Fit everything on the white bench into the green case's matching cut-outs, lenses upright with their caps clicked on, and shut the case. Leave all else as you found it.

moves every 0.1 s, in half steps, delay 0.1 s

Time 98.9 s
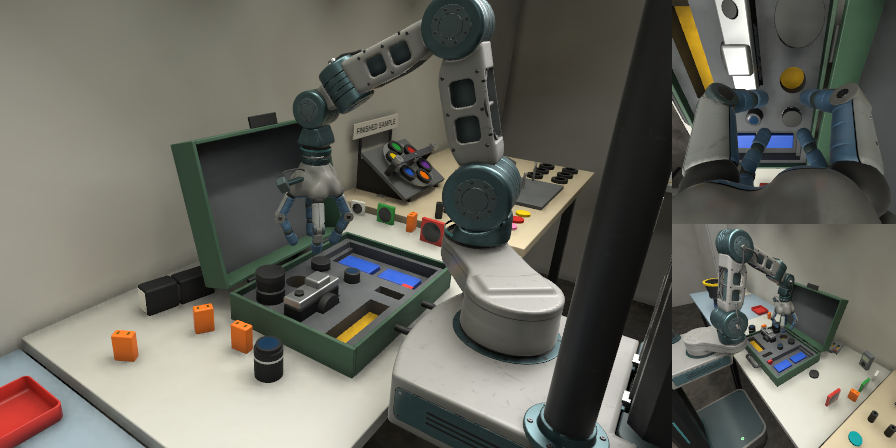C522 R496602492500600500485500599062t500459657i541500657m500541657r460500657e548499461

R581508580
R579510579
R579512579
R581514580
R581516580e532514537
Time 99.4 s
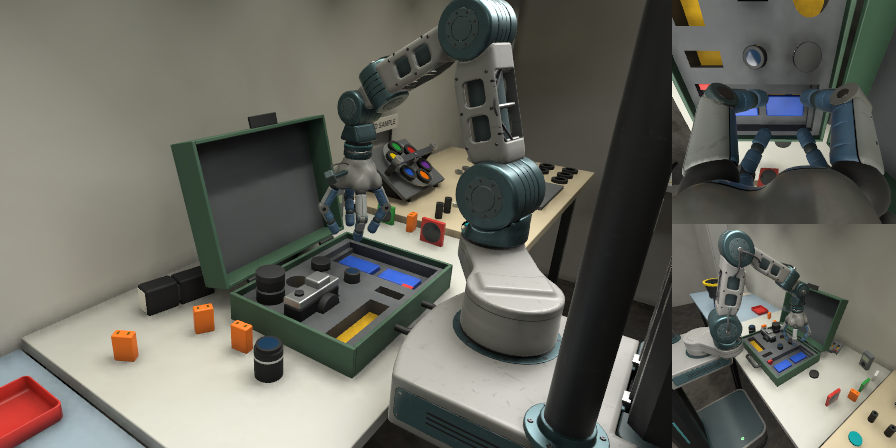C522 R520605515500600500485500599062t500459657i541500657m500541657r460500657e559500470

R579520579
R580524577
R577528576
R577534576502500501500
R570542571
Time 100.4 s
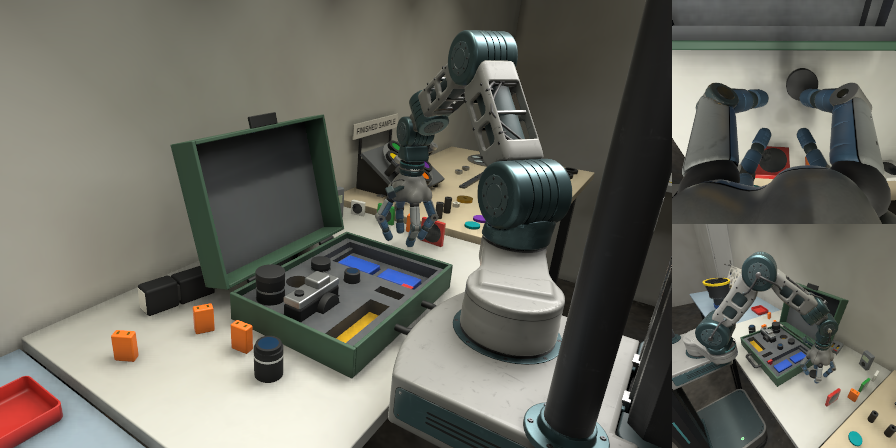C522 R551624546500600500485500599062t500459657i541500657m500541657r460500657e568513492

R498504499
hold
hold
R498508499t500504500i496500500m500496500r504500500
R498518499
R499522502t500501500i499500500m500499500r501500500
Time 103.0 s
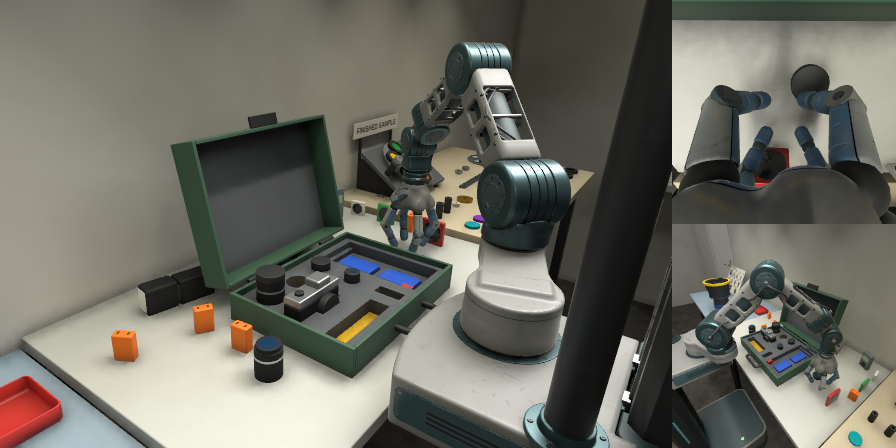C522 R554629551500600500485500599054t500463658i537500658m500536658r464500658e568518498

R479470493500496500500e495488485
R459476489500490500500e487492486
R453488489500488500500
R457504488498490499500
R474518494
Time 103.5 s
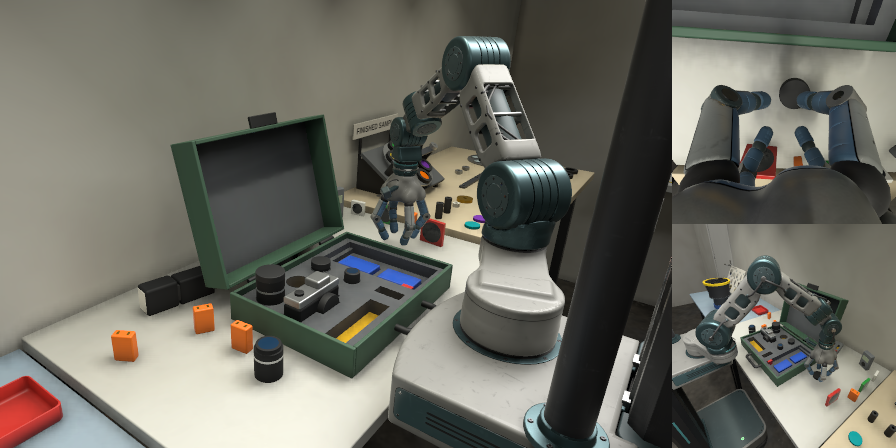C522 R546624549500600500478500598054t500463658i536500657m500536658r463500658e566515495

R492522499
R500514500
hold
hold
hold
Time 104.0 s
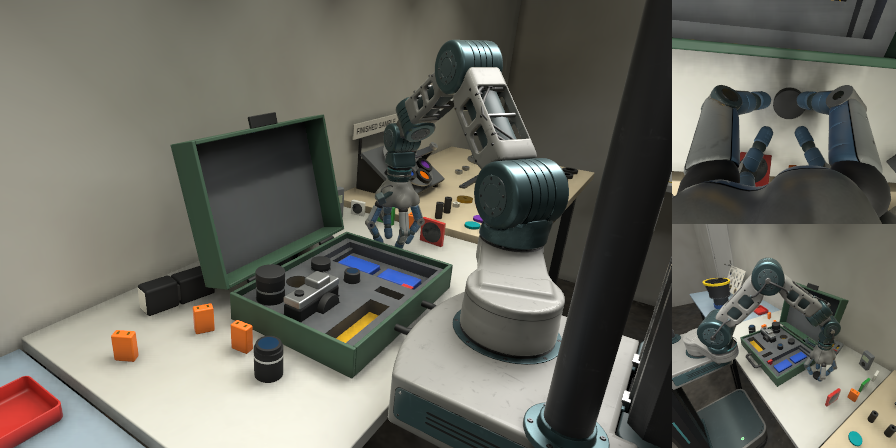C522 R544627548500600500477500597054t500463658i536500657m500536658r463500658e563517496

hold
R496502498
R494506500
R492508499
R492506499502500501500
R492506499
R494508500
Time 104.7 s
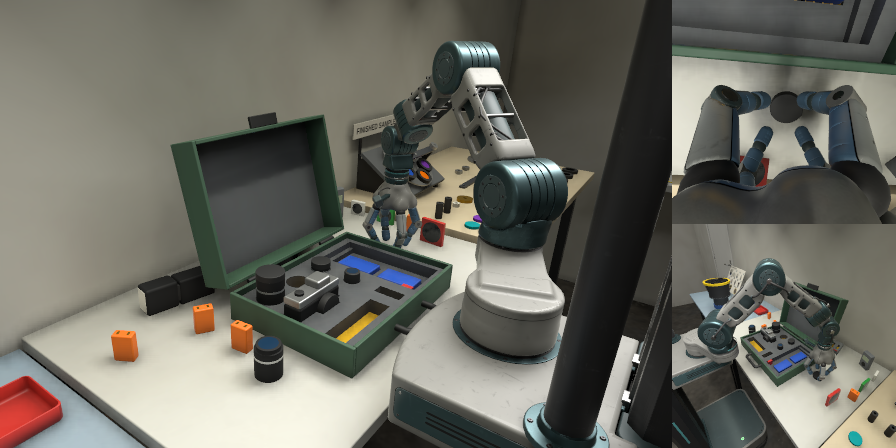C522 R542629548500600500477500597054t500463658i536500657m500536658r463500658e562517496

R496510500
R500510500
R500510500
R500512500
R500512500
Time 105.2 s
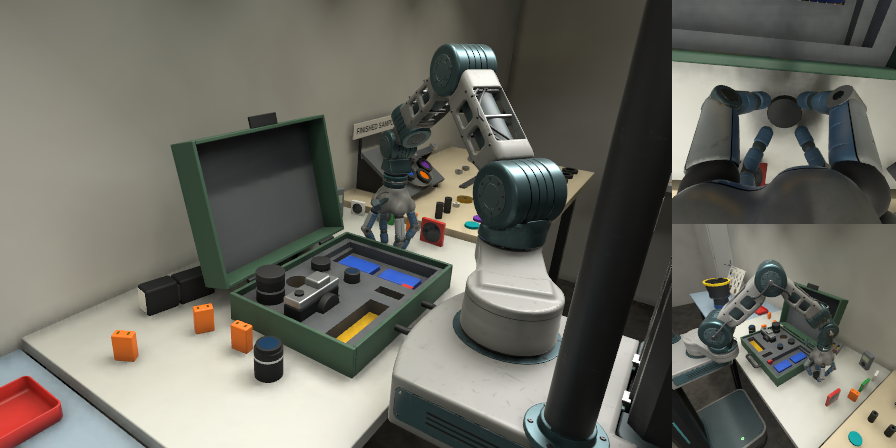C522 R541632548500600500477500597054t500463658i536500657m500536658r463500658e561519497

R500510500
R500510500
R500510500
R500500500
hold
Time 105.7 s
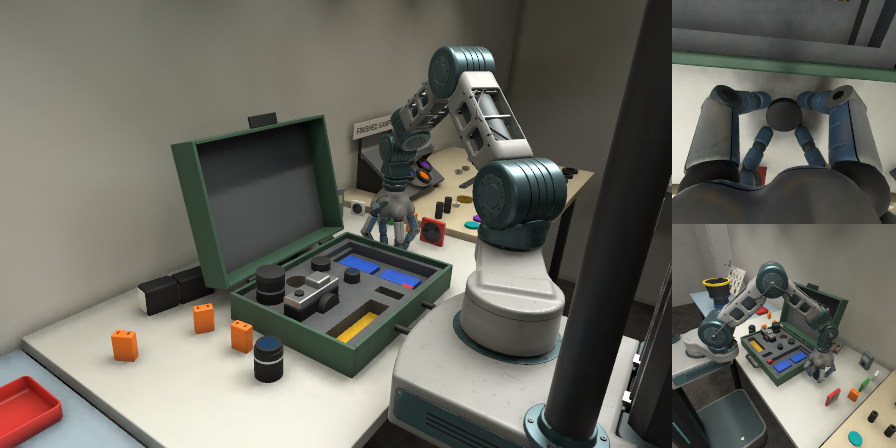C522 R541633548500600500477500597054t500463658i536500657m500536658r464500658e561520498

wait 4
Rt500505500i495500500m500495500r505500500
hold
Rt500506500i495500500m500494500r505500500
Rt500501500i499500500m500499500r502500500
Rt500505498i493500497m500493497r507500497
Rt500509496i486500494m500485494r514500494
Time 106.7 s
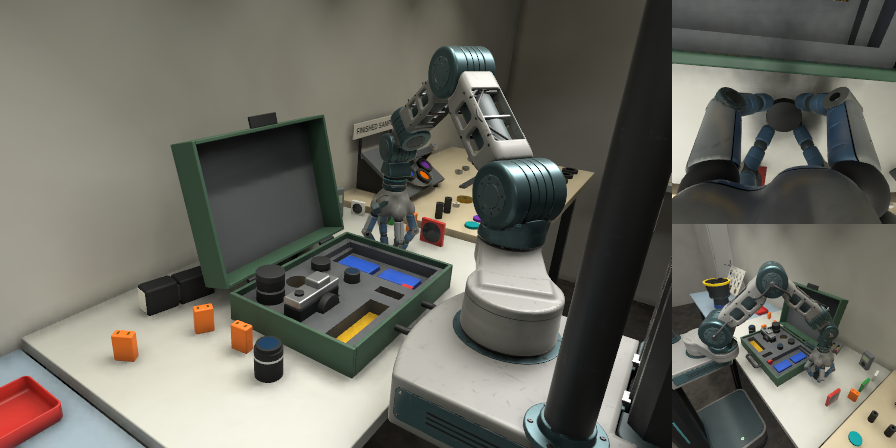C522 R541633548500600500477500597046t500468658i532500657m500533658r468500657e561520498

R500500500t500513495i481500492m500480492r519500492
R500488500
R499472497
R495456487
R487446475
R478436460
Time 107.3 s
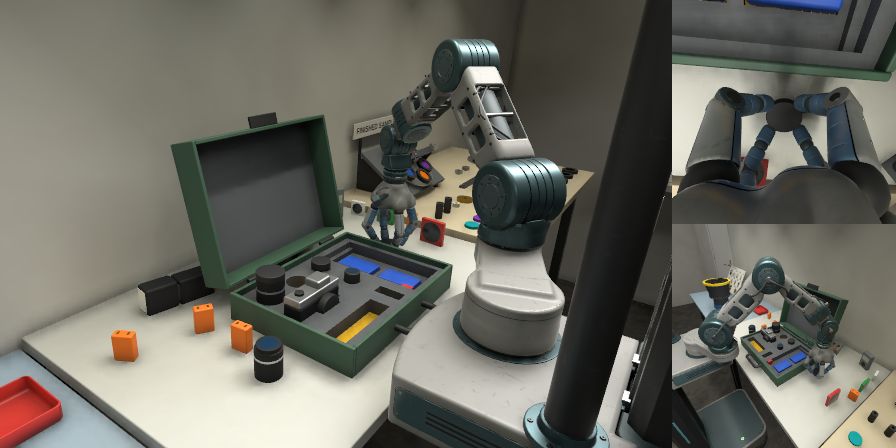C522 R541627546500600501477499597044t500469657i531500657m500532657r469500657e561516495

R470430448
R464426435498502499500
R461428427
R457436421
R453446415498502499500
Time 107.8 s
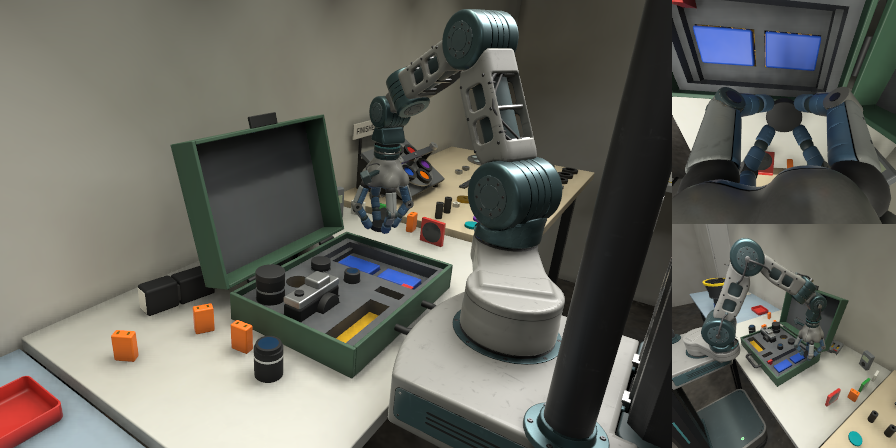C522 R532608530500600501478499598044t500469657i531500657m500532657r469500657e562504479

R451458410
R449466405498502499500
R448476402e509486452
R448482402498502499500
R448488402
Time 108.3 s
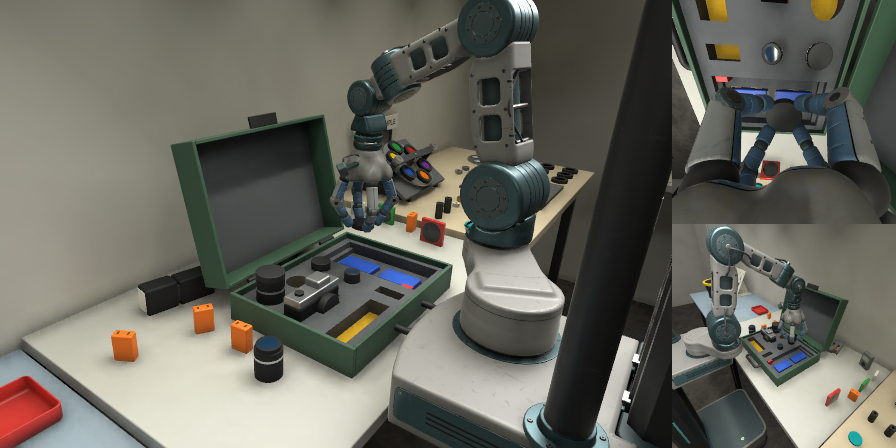C522 R519598505500600501480499598044t500469657i531500657m500532657r469500657e564498463

R446494401
R446498401497502501500
R448498402
R446500401
R446504401500502500500
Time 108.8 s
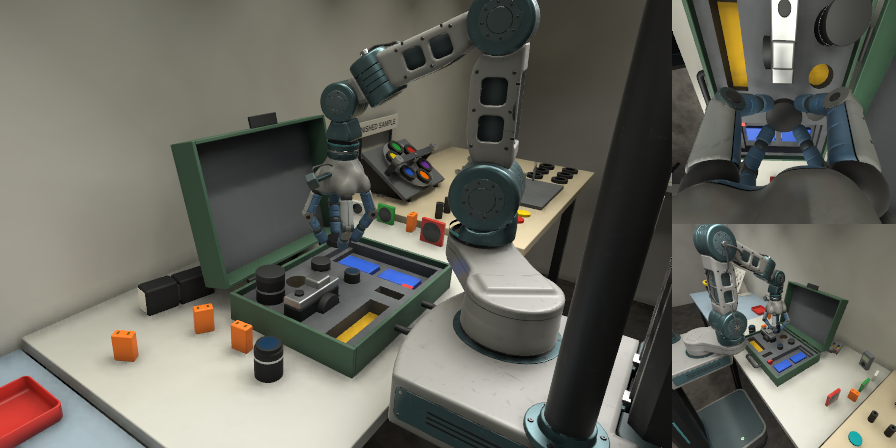C522 R505597479500600500482499598044t500469657i531500657m500532657r469500657e563496454

R448506402
R447506404
R447510404498502499500
R446516401
R447522404
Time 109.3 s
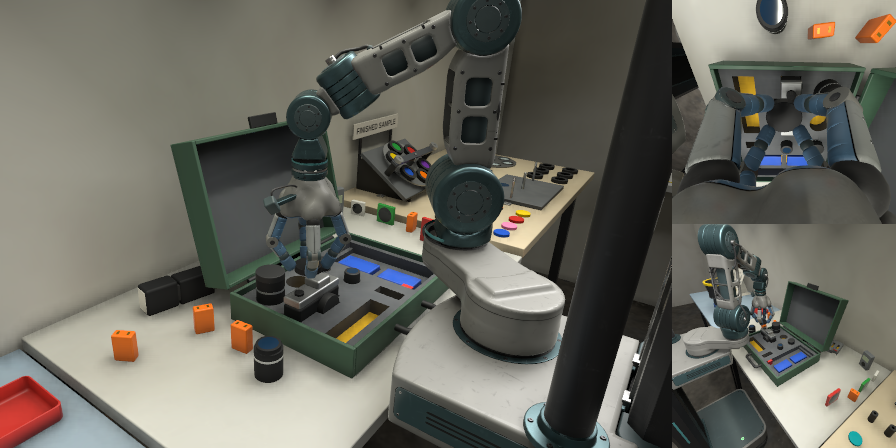C522 R491599452501600501484499599044t500469657i531500657m500532657r469500657e554496451

R450528407499502502500
R455534416
R460538425
R470540444
R481540464
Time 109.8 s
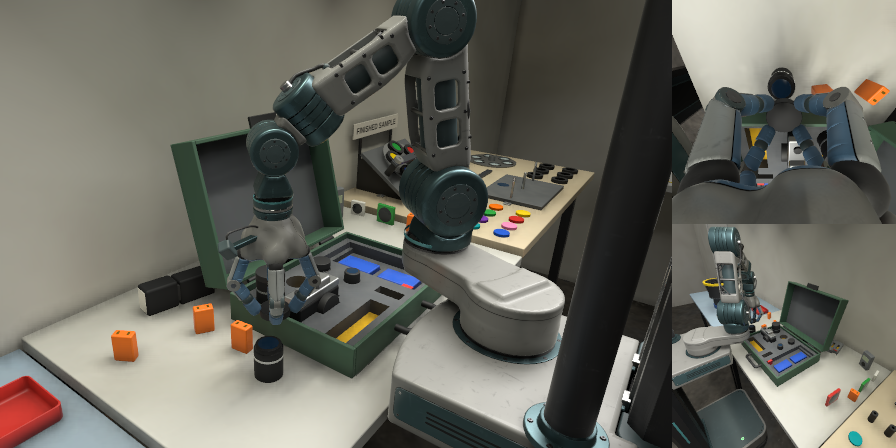C522 R479608430501600501485499599044t500469657i531500657m500532657r469500657e535497444

R492536483e471512492
R497528497
R501516503
hold
hold
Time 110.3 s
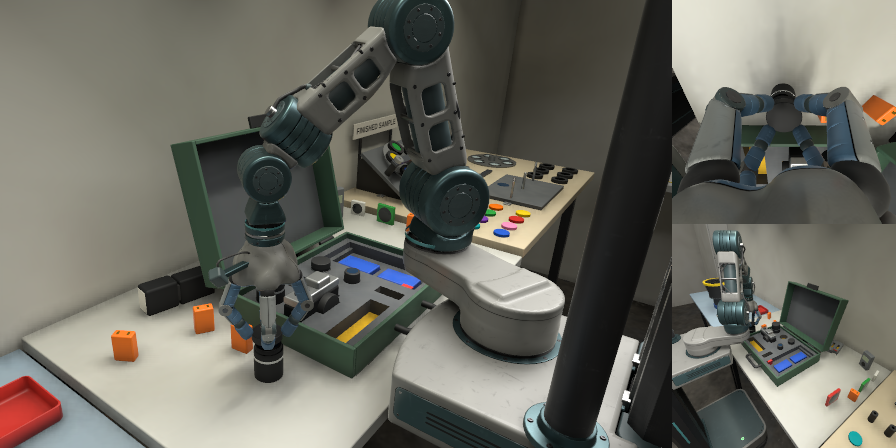C522 R477615426500600501485500599044t500469657i531500657m500532657r469500657e526500441

hold
R502502501
R503506499
R503510499
R502510501
